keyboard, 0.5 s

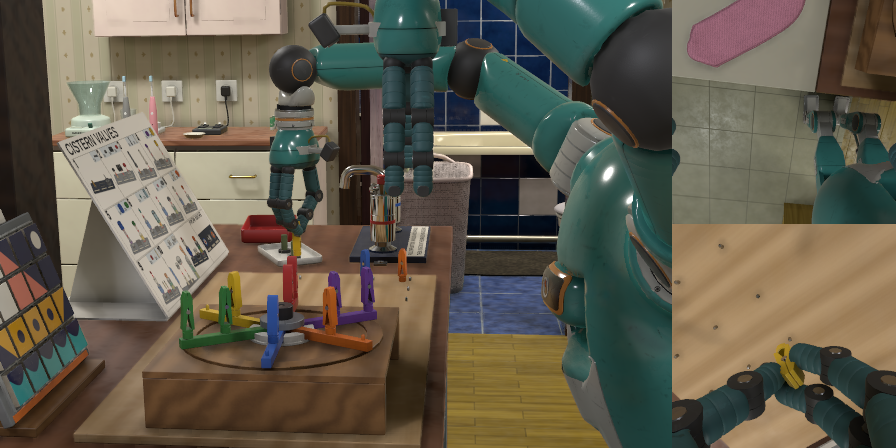R -65 335 1604, 0 100 -2, -63 -2 -78, 0, tips 0 -8 144, 12 11 147, -12 1 144. L 60 141 925, 0 100 0, 5 0 100, 126, tips 0 75 145, 12 -74 147, -12 -74 147. Base. Camera 466, 0 20 98, 100 2 0

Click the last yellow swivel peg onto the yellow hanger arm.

R> a39 r18 s119 k2 q24 index 0 -1 -1 middle 0 1 1
